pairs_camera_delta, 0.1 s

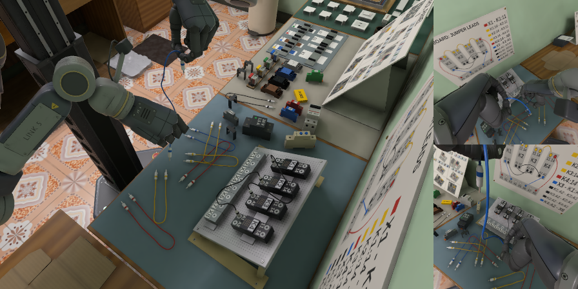R -99 -33 673, 20 29 94, 90 32 -29, 0, tips 18 40 107, 19 51 108, 7 45 64, -10 42 57, -22 41 52. L -68 -168 586, -23 75 63, -64 -60 48, 0, tips 17 -39 107, 19 -50 108, 7 -45 63, -10 -43 56, -22 -42 51. Base. Camera 734, -5 -59 -80

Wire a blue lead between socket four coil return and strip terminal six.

R: position x=+0 y=+0 z=+0 thumb thumb_x=+0 thumb_y=-1 thumb_z=-2 index index_x=+0 index_y=+3 index_z=-1 middle middle_x=+0 middle_y=+0 middle_z=+2 ring ring_x=+0 ring_y=-2 ring_z=+2 little little_x=+0 little_y=+0 little_z=+2 | L: position x=+0 y=+0 z=+0 grip=+1 thumb thumb_x=+1 thumb_y=-11 thumb_z=-6 index index_x=+2 index_y=+10 index_z=-7 middle middle_x=+0 middle_y=+1 middle_z=+0 ring ring_x=+0 ring_y=+0 ring_z=+0 little little_x=+0 little_y=+0 little_z=+0 | base forward=+0 left=+0 turn_left=+0.0
